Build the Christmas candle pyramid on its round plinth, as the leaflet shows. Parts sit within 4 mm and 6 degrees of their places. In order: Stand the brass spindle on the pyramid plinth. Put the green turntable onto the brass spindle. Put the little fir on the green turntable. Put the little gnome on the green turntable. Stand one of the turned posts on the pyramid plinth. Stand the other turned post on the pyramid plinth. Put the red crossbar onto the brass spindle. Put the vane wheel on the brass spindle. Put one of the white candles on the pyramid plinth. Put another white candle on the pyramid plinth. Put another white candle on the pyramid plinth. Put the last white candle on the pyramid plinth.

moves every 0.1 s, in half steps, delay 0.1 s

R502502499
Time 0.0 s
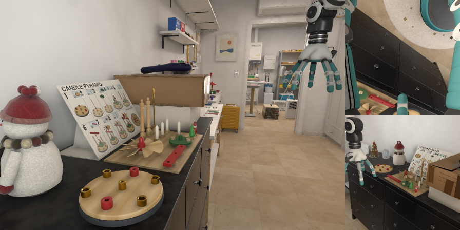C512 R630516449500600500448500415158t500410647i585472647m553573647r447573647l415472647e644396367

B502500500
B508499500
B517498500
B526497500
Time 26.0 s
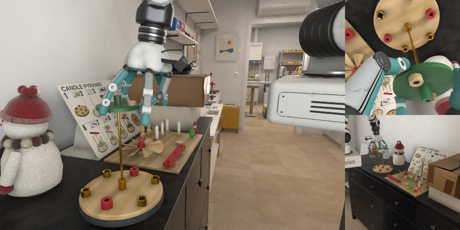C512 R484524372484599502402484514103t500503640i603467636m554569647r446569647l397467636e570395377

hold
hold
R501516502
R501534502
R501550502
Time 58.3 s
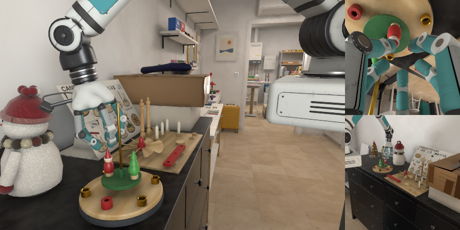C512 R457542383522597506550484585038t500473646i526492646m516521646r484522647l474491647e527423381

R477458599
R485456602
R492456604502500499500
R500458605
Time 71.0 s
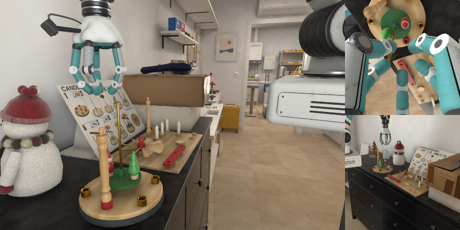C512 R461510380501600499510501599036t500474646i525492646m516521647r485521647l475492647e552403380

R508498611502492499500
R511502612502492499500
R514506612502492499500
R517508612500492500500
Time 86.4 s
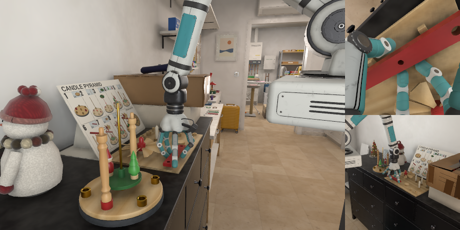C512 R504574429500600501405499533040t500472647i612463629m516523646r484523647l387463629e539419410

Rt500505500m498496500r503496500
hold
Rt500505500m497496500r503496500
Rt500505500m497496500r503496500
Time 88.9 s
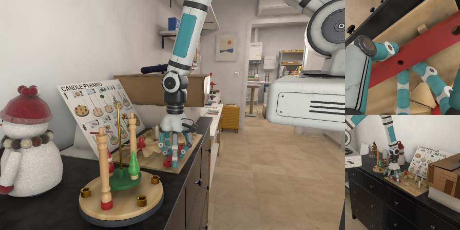C512 R504574429500600501405499533026t500478646i602467637m511517646r489517646l404469642e539419410

R500474494
R494458481
R489446465499500498500
R483432452497498497500
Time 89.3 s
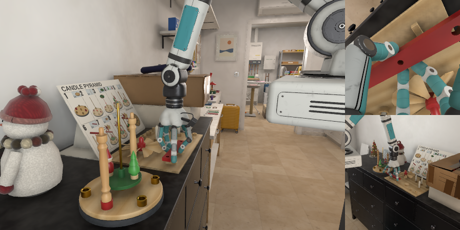C512 R502566425500600500405500533026t500478646i602467637m511517646r489517646l404469642e543413405

R480422443
R478416440499498498500
R478412440497496497500
R478412443
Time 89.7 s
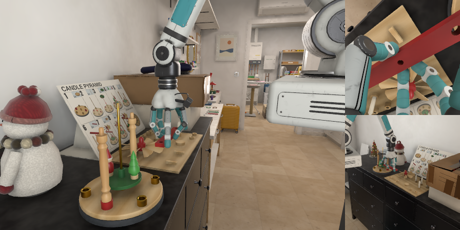C512 R497547412502600500405502530026t500478646i602467637m511517646r489517646l404469642e553403394

R476412444496498498500
R476412444497496500500
R473414444
R468418441500496500500
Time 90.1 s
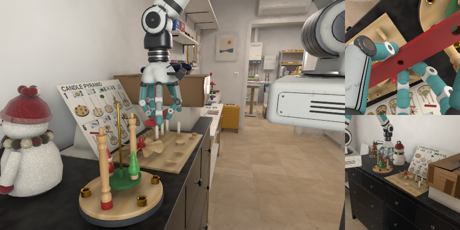C512 R492528400502600499404502528026t500478646i602467637m511517646r489517646l404469642e563397386

R461424439500496500500
R453438435498496501500
R446454430500496503500
R440476430
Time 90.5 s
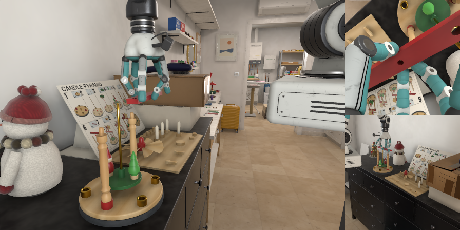C512 R481514386501600500403501526026t500478646i602467637m511517646r489517646l404469642e565397381

R441494434500498503500
R452506449500498503500
R466508463
R484506482
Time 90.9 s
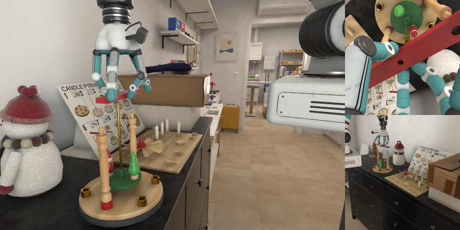C512 R470514374501600500403500524026t500478646i602467637m511517646r489517646l404469642e557400378

hold
hold
hold
R501504502
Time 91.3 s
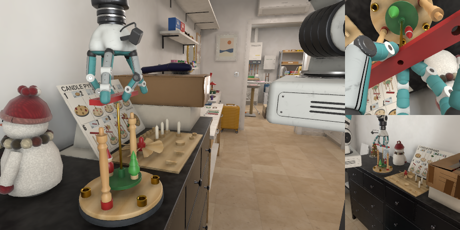C512 R469514373500600500403500524026t500478646i602467637m511517646r489517646l404469642e556400378

R501508504500498500500
R501508504
R503508503
R504508502
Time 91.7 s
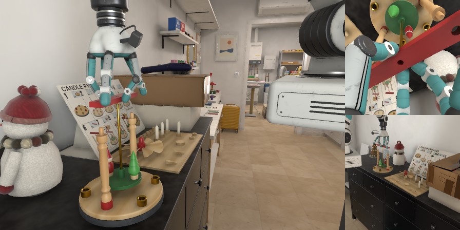C512 R469516374500600500403500524026t500478646i602467637m511517646r489517646l404469642e555401378

R506510500
R504514499
R503516500
R503516500
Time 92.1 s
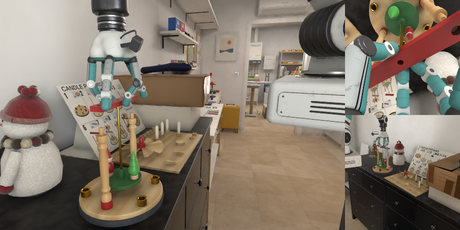C512 R469519374500600500403500524026t500478646i602467637m511517646r489517646l404469642e554401378

R503514500
R503514500
R504516502
R504516502
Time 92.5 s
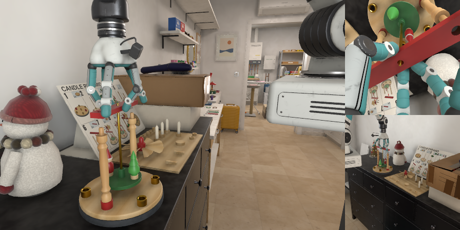C512 R469522374500600500403500524026t500478646i602467637m511517646r489517646l404469642e553402378

R504516502
R503516500
R503514500
hold
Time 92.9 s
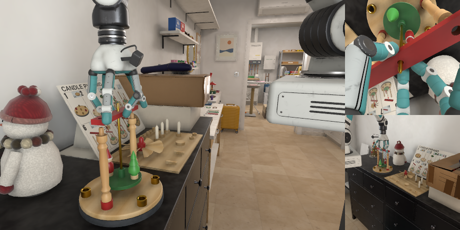C512 R469525374500600500403500524026t500478646i602467637m511517646r489517646l404469642e551403378

hold
hold
R504504502
R504508502
R504508502
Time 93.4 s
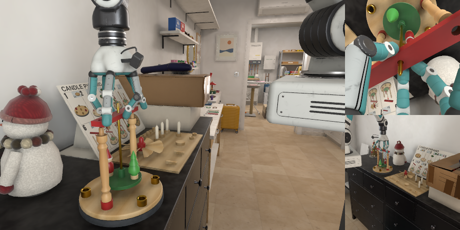C512 R469526374500600500403500524026t500478646i602467637m511517646r489517646l404469642e551403378

R503508500
R503510500
R503512500
R503512500
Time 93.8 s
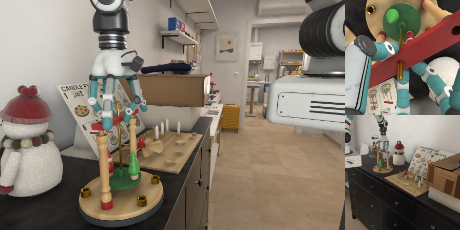C512 R469528374500600500403500524026t500478646i602467637m511517646r489517646l404469642e549404378

R504512502
R504510502
R503508500
R503506500
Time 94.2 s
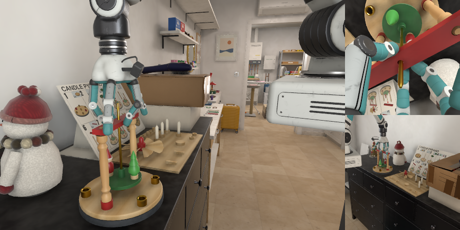C512 R469530374500600500403500524026t500478646i602467637m511517646r489517646l404469642e548405378

hold
hold
hold
Rt500508496i499500501m500495499r500494498
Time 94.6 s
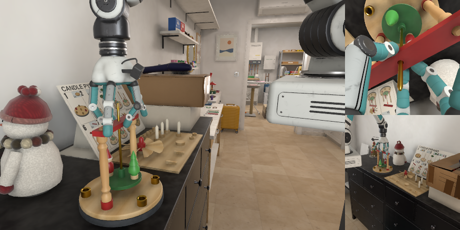C512 R469530374500600500403500524026t500478646i602467637m511517646r489517646l404469642e548405378

Rt500490504i495501504m510510505r490509505l503501502
Rt500462507i490503507m526533507r480524507l506502503
Rt500446504i486505508m532542504r467544504l509503503
Rt500450499i487504507m531544497r467547497l508503503
Rt500468495m521530494
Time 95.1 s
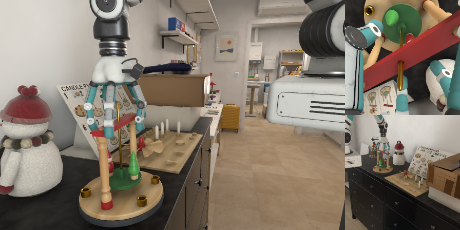C512 R469530374500600500403500524120t500429652i590471645m540555652r461553653l413472646e548405378

Rt500481495m513518495r486519494
Rm506508497
Rt500493497
hold
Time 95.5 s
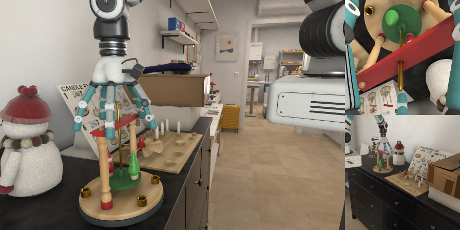C512 R469530374500600500403500524158t500411647i586472647m553572647r447572647l414472647e548405378

R503490500t500508500i497501500m498498500r502498500l503501500
R503470500t500512500i493503500m496495500r504495500l507502500
R506448500500502500500t500513500i491503500m494493500r506492500l509503500
R510430499t500509499i490504499m494492499r506492499l510503499
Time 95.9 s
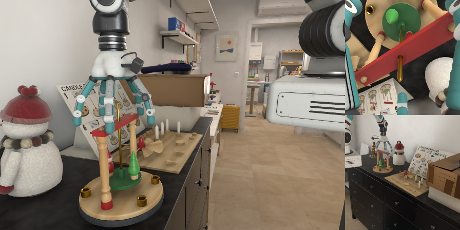C512 R469524374500600500403500524147t500421647i579474647m549567647r451567647l421475647e552403378

R517428504t500506499i490503499m494492499r506492499l510503499
R520440512498502501500t500505500i490503500m494492500r506492500l510503500
R522460529t500504500i490503500m494492500r506491500l510503500
R520478548499502498500t500504500i489504500m494491500r507491500l511503500
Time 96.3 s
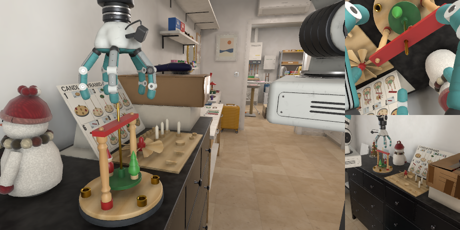C512 R472511376499600499403499525127t500428646i567478647m542558647r458557647l433478647e561398379

R517494569499502498500t500506500i489504500m494491500r507491500l511504500
R516508589498504501500t500507500i489504500m494491500r507491500l511504500
R512520600t500508500i489504500m493491500r507491500l511504500
R507526604500504500500t500508500i488504500m493491500r507490500l512504500
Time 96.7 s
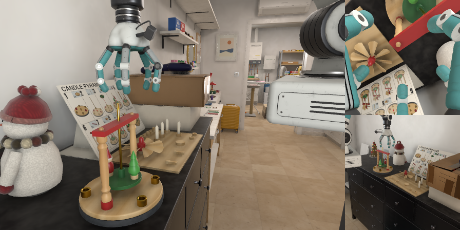C512 R475512394499600498404500527104t500436646i554483647m534547647r466546647l446483647e562398384

R502532604500504500500t500509500i489504500m493490500r507490500l512504500
R500538602500504500500t500509500i489503500m493490500r507490500l511503500
R499544598503504500500t500509500i489503500m493490500r507490500l511503500
R498548596503504500500t500510500i489503500m493490500r507490500l511503500
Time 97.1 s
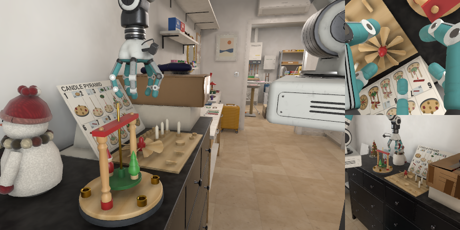C512 R475520416500600498405500530079t500446646i542486647m526536647r474535647l459486647e556401392

R497556592t500510500i489504500m493490500r507490500l511504500
R496566585503502500500t500511500i489504500m493490500r507490500l511504500
R495576575t500511500i488504500m493490500r507490500l512504500
R496584564503502500500t500512500i495502500m496495500r503495500l505502500
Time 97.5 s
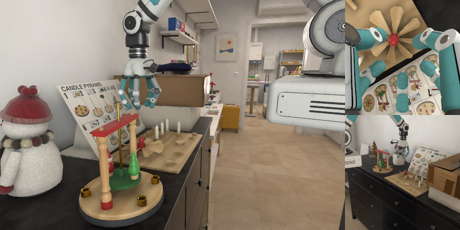C512 R473534435500600498405501532052t500459646i529491647m518525647r482524647l471491647e546409402

R497588549503502500500t500512500i495502500m496495500r504495500l505502500
R499588533504502502500t500512500i496501500m497496500l503501500
R501576517t500501500i496501499m498497499r503497499l504501499
R501558507t500505497i488504495m493490495r507491495l512504495
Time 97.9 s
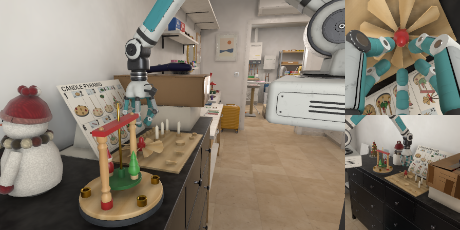C512 R473552442500600500406500533035t500472647i524492647m515520647r486520647l476492647e538419409

R503536503t500502500i499500500m500499500r500500499l501500500
Rr499501501
Rm503504502
R503500500t500501500i498500499m499499499r501499500l502500499
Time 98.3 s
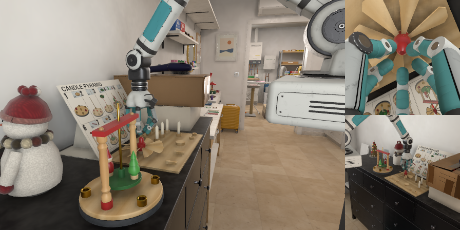C512 R473556443500600500406500533032t500474646i522493646m514518647r487518646l478493646e536422410

Rt500502500i501500500m500501500r499501500l499500500
R501512502
R501530502
R501542502
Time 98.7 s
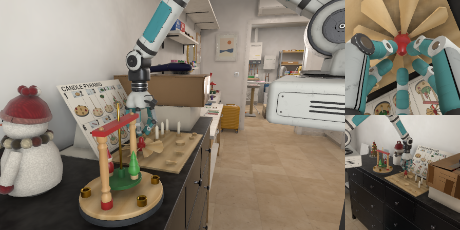C512 R472559443500600500406500533031t500476646i522493646m514519646r486519646l478493646e535423411

R501544502
R501532502
R506516500
hold
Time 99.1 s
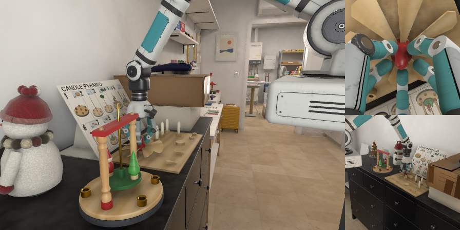C512 R472566443500600500406500533032t500476646i522493646m514519646r486519646l477493646e532427412

hold
hold
Rt500503500i497501500m498497500r502498500l503501500
Rt500505500i496501500m497496500r503496500l504501500
hold
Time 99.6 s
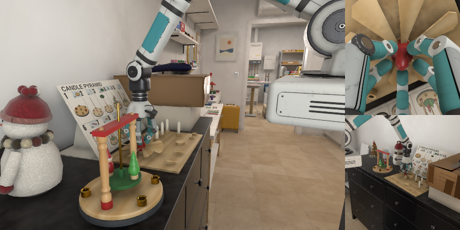C512 R472566443500600500406500533030t500477646i521493646m513518647r486519646l478493646e532427412

Rt500505500i496501500m497496500r503496500l504501500
Rt500505500i496501500m497496500r503496500l504501500
Ri496501500m497496500r503496500l504501500
Rt500505500i496501500m497496500r503496500l504501500
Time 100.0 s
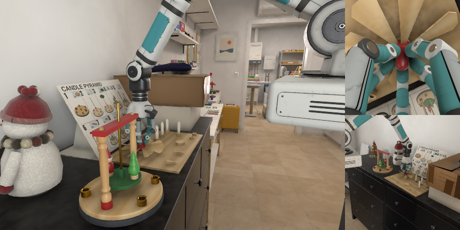C512 R472566443500600500406500533018t500483647i517494646m510514647r490514647l483494646e532427412

Rt500505500i496502500m497495500r500499500l505501500
Rt500499500i495502500m500499499l501500500
Rt500499499i495502500m500500499
Rt500506497i495501497m495493496r505493497l506502497
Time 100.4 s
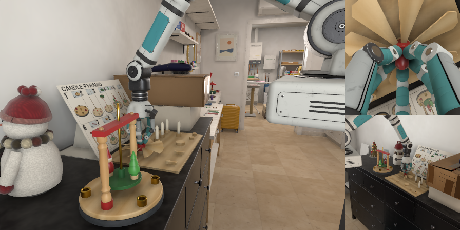C512 R472566443500600500406500533016t500484647i514496647m509512648r490514647l484495647e532427412

Rt500513494i487504491m489485491r510486491l516505491
Rt500519490i479507484m485479484r515480484l524508484
Rt500519489i477507483m484479482r516479483l525508483
R503494500i478507484
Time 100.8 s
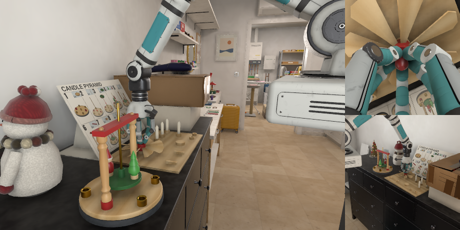C512 R472566443500600500406500533012t500487647i512496646m508510647r491512647l485495647e532427412

R503484500i479507485
R501472502
R503462500
R502448493497500500500
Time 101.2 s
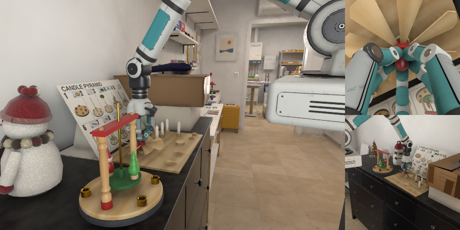C512 R472561443500600500406500533012t500487647i512496646m508510647r491512647l486496647e534424411

R499430483
R498416470497500500500
R498406457496500501500
R497404450496498501500
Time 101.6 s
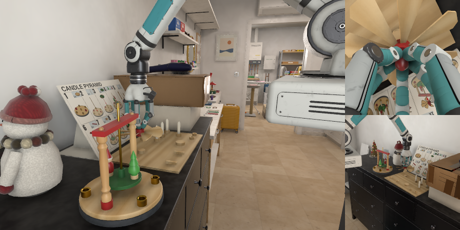C512 R472545438499600499406500533012t500487647i512496646m508510647r491512647l486496647e542414405

R499406446496498501500i480507486m484479482l524507484
R500408442496498501500
R502410438496498501500
R504418431497496500500
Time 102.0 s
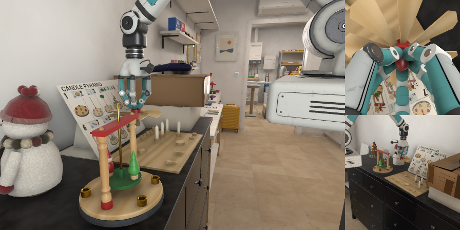C512 R471525426498600496405499532012t500487647i512496646m508510647r491512647l486496647e552405396

R506424424
R507434415500496500500
R506446405502494499500
R505462398502494499500
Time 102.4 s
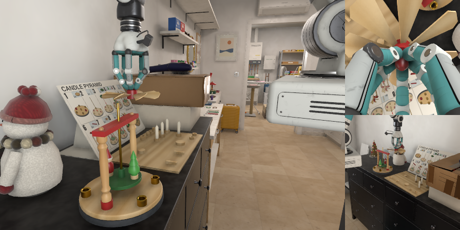C512 R471509408498600496404499529012t500487647i512496646m508510647r491512647l486496647e560399388

R503478395502496499500t500518489i481507487m483479482l524506484
R501492397504496499500
R498500399504496499500
R497506413
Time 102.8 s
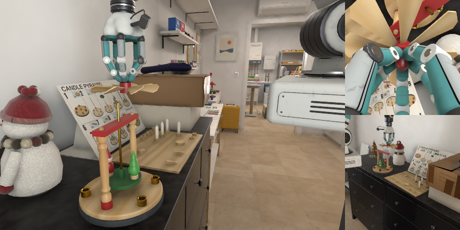C512 R471505386499600500403499525012t500487647i512496646m508510647r491512647l486495647e562398381

R498510436500498500500
R499508462
R503504485
R503502497499500498500
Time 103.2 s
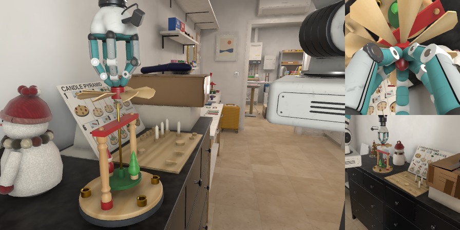C512 R470506373499600501403499524012t500487647i512496646m508510647r491512647l486495647e561398378

Ri482506488
hold
R503502503500500503500
R503506503502502506500
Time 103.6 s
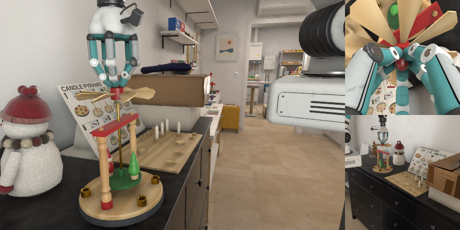C512 R470506373500600500403500524012t500487647i512496646m508510647r491512647l486495647e561398378

R504510505
R503510503
R503508503
R501508502t500519488i483506489m482479481r515479483l525506484
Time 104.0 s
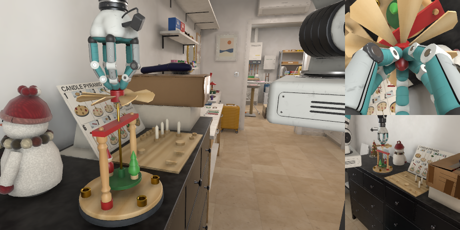C512 R469508374498600501403498525012t500487647i512496646m508510647r491512647l486495647e561398378

R503512500
R503514500
R504516502
R504516502
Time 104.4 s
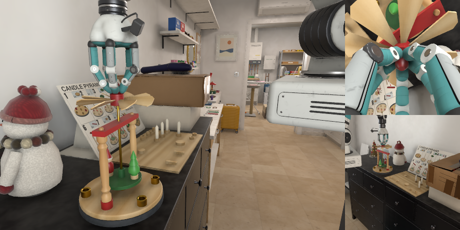C512 R469511374498600501403498525011t500487647i512496646m508510647r491512647l486495647e559399378

R504516502
R503514500
R503512500
hold
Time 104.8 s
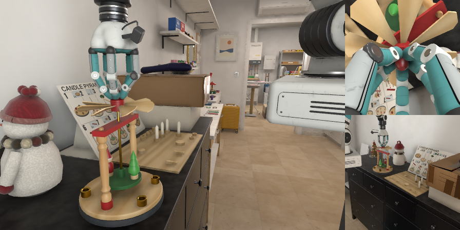C512 R469514374498600501403498525011t500487647i512496646m508510647r491512647l486495647e558400378

hold
hold
Rt500510495i492503496m490488492r509489493l513503493
Rt500501500i499500500m500499500r500499500l501500500
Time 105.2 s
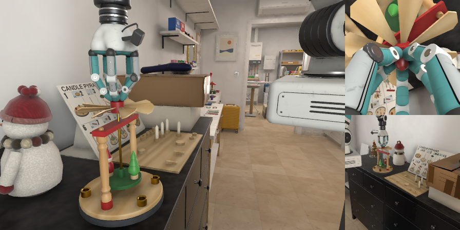C512 R469514374498600501403498525012t500487647i512496646m508510647r491512647l486495647e558400378

Rt500499500i501500500m500501500r500501500l499500500
Rm500501499r499500499
Rt500499499i501500499r500500499l500500499
Rm500501499r500500499l500499499
Rt500495499i505498499m503504499r498503499l496498499
